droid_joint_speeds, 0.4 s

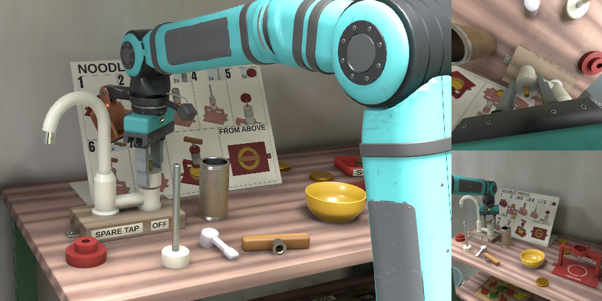R joints 8 8 95 0 76 -33, 732 -97 94, 0 0 -100, -41 91 0, 42. Camera -228 665 515, 68 -68 -29, -70 -72 4

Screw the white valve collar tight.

[0.00, 0.00, 0.00, 0.00, 0.00, 1.94, 0.71]
